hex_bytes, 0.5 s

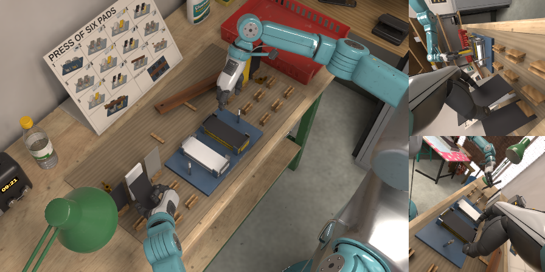R 71 1060 836, 2 100 -2, -62 0 -78, 39, tips 15 9 124, 15 84 125, 6 43 74. L -149 1070 524, -66 53 53, -63 0 -78, 34, tips 15 -13 124, 15 -79 125, 7 -44 67. Base. Camera 2107, 0 83 55, 100 0 0

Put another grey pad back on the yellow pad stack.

71163D7CB8013A08079688008008008008008008008008007AB5487857DFC937F6CE3800800800800800800800800800800800800
